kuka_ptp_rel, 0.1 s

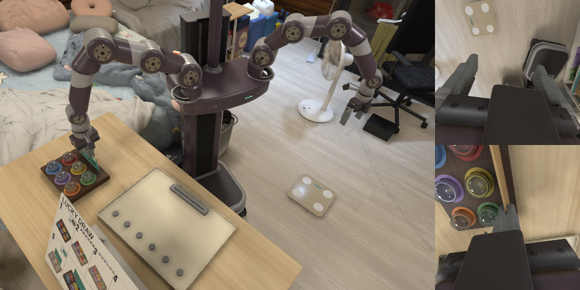R joints 94 59 -4 103 -6 20 72, 24 -619 114, -4 -4 -100, -33 94 -2, 2. L joints 43 38 25 75 0 42 -43, 398 502 193, 0 0 -100, 0 -100 0, 94. Torso joints 805. Base. Camera 933 -576 1023, -58 37 -73, 48 87 7

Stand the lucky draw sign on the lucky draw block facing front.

R: PTP_REL {A1 0.61, A2 0.61, A3 -0.08, A4 -0.73, A5 1.89, A6 0.47, A7 -2.83}
R: GRIP(0.0)
L: PTP_REL {A1 -0.05, A2 -0.02, A3 0.01, A4 0.02, A5 -0.03, A6 -0.01, A7 0.07}
